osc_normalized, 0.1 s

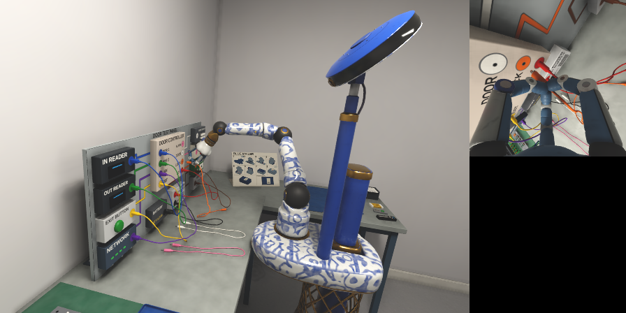R 618 -177 285, 57 -1 -82, -82 1 -57, 0, tips 0 -8 130, 8 1 134, -8 1 135. Base. Camera 137 1055 663, 19 -95 -24, -97 -22 8

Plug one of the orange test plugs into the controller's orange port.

[0.000, 0.000, 0.000, 0.000, 0.000, 0.000, 0.97, 0.000, 0.000, 0.000, 0.000, 0.000, 0.000, 0.000, 0.000, 0.000, 0.000, 0.000, 0.000]
